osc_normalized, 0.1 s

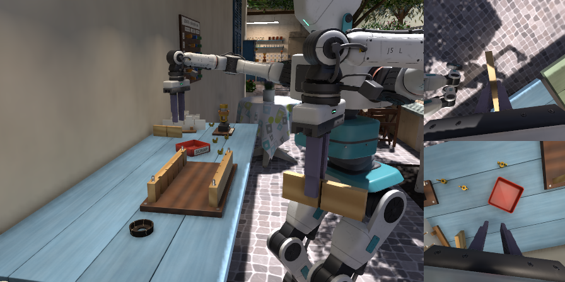R 472 -468 130, 0 0 -100, 83 55 0, 35. L 502 405 151, 0 0 -100, 91 42 0, 15. Base. Camera 917 835 403, -41 -87 -26, -91 42 -1

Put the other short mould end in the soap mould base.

[0.000, 0.000, 0.000, 0.000, 0.000, 0.000, 0.46, 0.000, 0.000, 0.000, 0.000, 0.000, 0.000, 0.99, 0.166, -0.005, -0.083]
